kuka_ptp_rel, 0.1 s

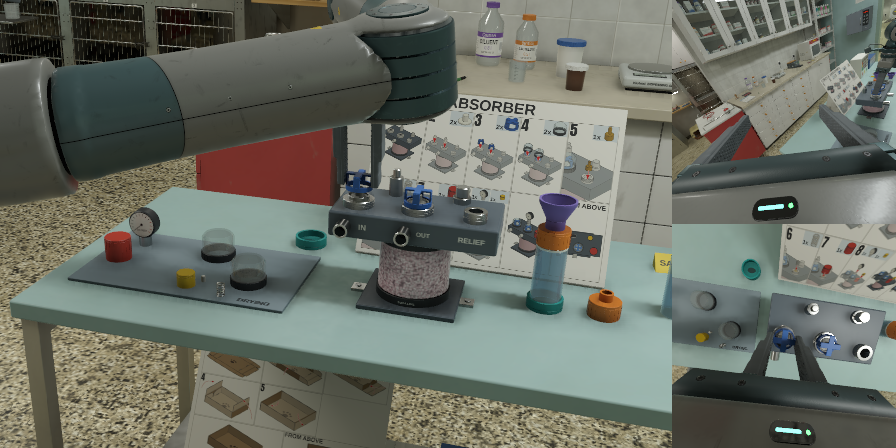R joints 105 55 -100 91 -86 83 26, 674 -403 197, 17 2 -99, 16 -99 1, 39. L joints 57 35 -10 138 -125 89 19, 601 182 443, 83 -52 -20, -55 -82 -17, 128. Torso joints 675. Base. Camera -390 -825 575, 85 37 -37, 41 -91 3

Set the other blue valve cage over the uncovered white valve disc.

R: PTP_REL {A1 -0.30, A2 0.10, A3 -0.07, A4 0.20, A5 -0.21, A6 -0.32, A7 0.12}
R: GRIP(37.2)
